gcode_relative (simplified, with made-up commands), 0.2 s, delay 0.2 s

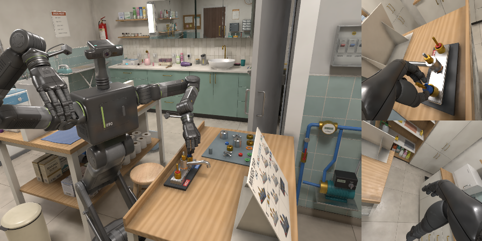R 368 -342 465, 0 0 -100, 100 0 0, 96, tips 15 -12 123, 21 106 124, 4 106 125, -13 107 122, -28 104 102. L 368 215 97, 4 -3 -100, -85 52 -5, 15, tips 15 -32 124, 23 -63 125, 6 -61 126, -10 -40 66, -21 -39 59. Base. Camera 1116 -592 703, -65 66 -37, 72 69 -4

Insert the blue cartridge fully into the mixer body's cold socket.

T2 G91 G1 X0.0 Y0.0 Z0.0 A0.0 B0.0 C0.0 S2.3
T2 M100 (thumb) 0.1 -2.5 0.0
T2 M100 (index) 0.0 1.1 0.0
T2 M100 (middle) 0.0 3.3 -0.9
